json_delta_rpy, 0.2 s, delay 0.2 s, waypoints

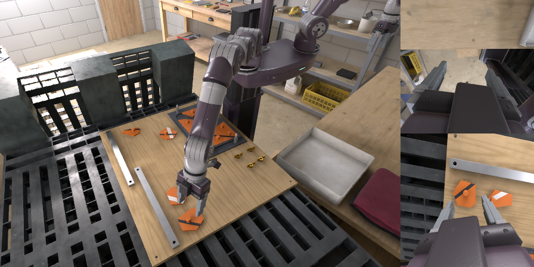R 421 -661 993, 7 -19 -98, -94 -35 0, 66. L 219 507 1207, 0 0 -100, 0 -100 0, 94. Base. Camera 822 -843 1672, -66 37 -65, 50 87 -1

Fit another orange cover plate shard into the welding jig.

{"right": {"position": {"x": 4.7, "y": -4.9, "z": 0.0}, "rotation": {"roll": -0.5, "pitch": -0.3, "yaw": -0.2}}, "left": {"position": {"x": -0.4, "y": 0.3, "z": -0.1}, "rotation": {"roll": 0.0, "pitch": -0.1, "yaw": 0.0}}, "base": {"forward": 0.0, "left": -0.2, "turn_left": 0.0}}
